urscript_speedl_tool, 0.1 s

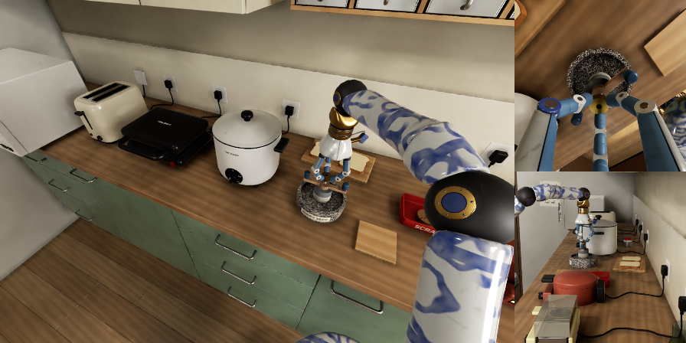R 215 486 500, 0 100 0, -15 0 -99, 23, tips 0 -21 145, 15 9 144, -17 10 145. Base. Camera 628, 0 69 73, 100 0 0

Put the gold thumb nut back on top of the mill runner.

speedl(in_tool([0.001, 0.008, 0.023, 0.00, 0.00, 0.00]), a=5)
rq_move(241)
set_thumb([0.000, 0.000, 0.000])
set_index([0.000, 0.000, 0.000])
set_middle([0.000, 0.000, 0.000])
set_base([0.000, 0.000, 0.00])
